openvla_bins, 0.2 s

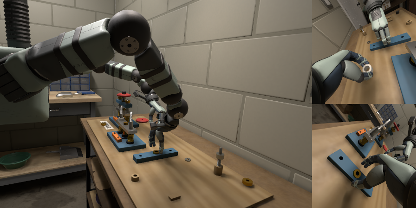R 2 166 731, -6 98 20, -46 -20 86, 53, tips 13 6 105, 20 72 106, 6 72 105, -8 34 55. L -5 98 887, -21 97 -8, -85 -14 51, 21, tips 12 -21 104, 20 -54 105, 5 -55 106, -9 -36 47. Base. Camera 353, 6 -98 -19

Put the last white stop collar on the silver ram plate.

128 128 128 128 128 128 169 128 128 128 128 128 128 128 128 128 128 128 128 111 107 108 128 128 128 16 128 126 127 127 129 127 128 129 128 128 128 128 128 128 128
